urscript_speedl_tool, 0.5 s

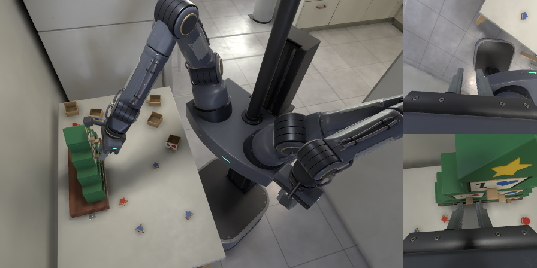R -294 826 522, -48 87 -14, -29 0 96, 25. L 288 718 315, 0 100 0, -68 0 73, 25. Base. Camera 1012, 5 80 60, 100 -7 0

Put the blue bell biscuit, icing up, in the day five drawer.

speedl(in_tool([-0.148, -0.103, -0.051, 0.19, -0.21, -0.37]), a=5) # right
rq_move(183) # right
speedl(in_tool([-0.001, 0.000, 0.000, 0.00, 0.00, 0.00]), a=5) # left
rq_move(197) # left
set_base([0.000, 0.000, 0.000])
